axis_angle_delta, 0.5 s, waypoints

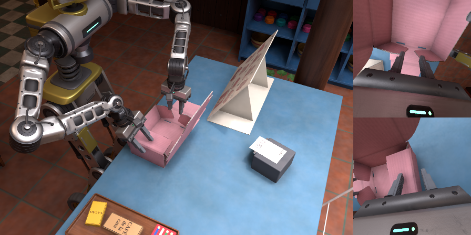R 414 -193 92, 52 9 -85, -8 -98 -16, 46. L 436 27 90, 0 0 -100, -99 11 0, 39. Base. Camera 826 -891 1023, -28 66 -70, 92 40 1

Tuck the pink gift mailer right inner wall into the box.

right position: -0.1 -0.3 -0.7; rotation: -0.72 0.69 -0.06 1.4; gripper: 4.6
left position: 0.1 -0.2 -1.6; rotation: -0.22 -0.08 0.97 0.6; gripper: 2.6
base: 0.0 0.0 0.0
